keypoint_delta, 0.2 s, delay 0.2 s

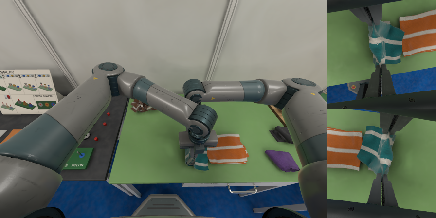R 132 538 333, 10 100 0, -100 10 -1, 4. L 134 537 208, 10 100 1, 100 -10 1, 4. Base. Head 0 48. Camera 1467, 0 75 67, 100 0 0

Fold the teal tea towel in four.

R435548498527492503537497503 L435548500528492499538496499 B500500500
